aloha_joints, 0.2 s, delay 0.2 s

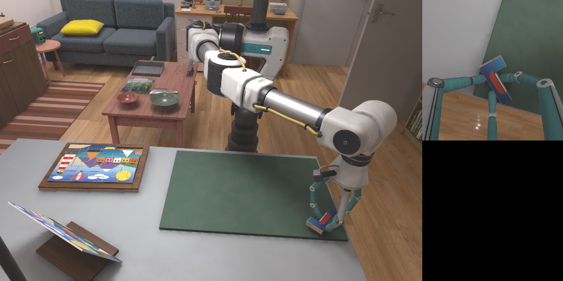R joints 99 -17 -91 36 -87 91 57, 595 251 40, 0 0 -100, -100 6 0, 28, tips 0 -21 199, 18 10 200, -17 9 199. Torso joints 275. Base. Camera 1127 24 615, -81 -13 -58, -18 98 4
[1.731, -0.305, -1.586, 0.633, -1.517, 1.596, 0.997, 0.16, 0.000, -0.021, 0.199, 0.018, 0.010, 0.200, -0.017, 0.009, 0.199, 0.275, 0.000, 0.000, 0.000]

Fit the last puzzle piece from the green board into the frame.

[1.774, -0.050, -1.553, 1.031, -1.497, 1.633, 0.869, 0.08, 0.000, -0.019, 0.198, 0.014, 0.008, 0.198, -0.015, 0.009, 0.198, 0.275, 0.000, 0.000, 0.000]
